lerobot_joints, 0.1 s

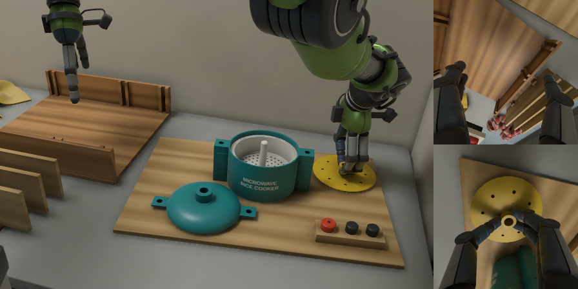R joints 45 27 39 38 -47 109, 492 -570 835, -6 0 -100, -100 -7 6, 15, tips 0 -14 145, 12 18 146, -12 18 146. L joints -21 42 40 18 -112 29, 601 -12 986, 8 -2 -100, -99 -11 -7, 126, tips 0 75 145, 12 -74 147, -12 -74 147. Torso joints 816. Base. Camera -244 -228 1340, 85 -8 -52, -7 -100 3
{"right_j1.pos": 45.0, "right_j2.pos": 26.6, "right_j3.pos": 39.1, "right_j4.pos": 38.2, "right_j5.pos": -46.8, "right_j6.pos": 109.3, "right_grip.pos": 12, "right_thumb_x.pos": 0.0, "right_thumb_y.pos": -13.8, "right_thumb_z.pos": 144.7, "right_index_x.pos": 11.5, "right_index_y.pos": 17.9, "right_index_z.pos": 146.3, "right_middle_x.pos": -11.5, "right_middle_y.pos": 17.9, "right_middle_z.pos": 146.3, "left_j1.pos": -21.0, "left_j2.pos": 41.6, "left_j3.pos": 40.1, "left_j4.pos": 18.2, "left_j5.pos": -112.5, "left_j6.pos": 29.1, "left_grip.pos": 100, "left_thumb_x.pos": 0.0, "left_thumb_y.pos": 75.2, "left_thumb_z.pos": 145.4, "left_index_x.pos": 11.5, "left_index_y.pos": -74.1, "left_index_z.pos": 146.5, "left_middle_x.pos": -11.5, "left_middle_y.pos": -74.1, "left_middle_z.pos": 146.5, "t1.pos": 815.7, "forward.pos": 0.0, "left.pos": 0.0, "turn_left.pos": 0.0}

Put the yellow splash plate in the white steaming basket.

{"right_j1.pos": 44.8, "right_j2.pos": 21.1, "right_j3.pos": 56.5, "right_j4.pos": 32.6, "right_j5.pos": -56.3, "right_j6.pos": 118.3, "right_grip.pos": 0, "right_thumb_x.pos": 0.0, "right_thumb_y.pos": 0.3, "right_thumb_z.pos": 138.7, "right_index_x.pos": 11.5, "right_index_y.pos": 5.9, "right_index_z.pos": 142.3, "right_middle_x.pos": -11.5, "right_middle_y.pos": 6.0, "right_middle_z.pos": 142.4, "left_j1.pos": -20.9, "left_j2.pos": 41.5, "left_j3.pos": 40.4, "left_j4.pos": 18.3, "left_j5.pos": -112.6, "left_j6.pos": 29.1, "left_grip.pos": 100, "left_thumb_x.pos": 0.0, "left_thumb_y.pos": 75.2, "left_thumb_z.pos": 145.4, "left_index_x.pos": 11.5, "left_index_y.pos": -74.1, "left_index_z.pos": 146.5, "left_middle_x.pos": -11.5, "left_middle_y.pos": -74.1, "left_middle_z.pos": 146.5, "t1.pos": 815.8, "forward.pos": 0.0, "left.pos": 0.0, "turn_left.pos": 0.0}
